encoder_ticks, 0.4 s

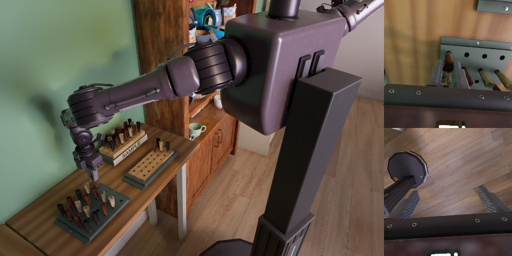R joints 38 141 -50 108 -77 36 76, 193 -589 491, 0 0 -100, 0 -100 0, 110. L joints 59 53 -91 57 -58 -2 26, 486 451 83, 0 0 -100, -92 -39 0, 18. Torso joints 936. Base. Camera -357 597 839, 65 -51 -56, -61 -79 1
2480,3650,1479,3280,1169,2456,2910,110,2722,2654,1016,2701,1383,2025,2348,18,936,0,0,2048

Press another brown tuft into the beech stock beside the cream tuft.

2479,3648,1480,3279,1169,2455,2910,110,2753,2685,1045,2864,1315,1957,2461,0,936,0,0,2048
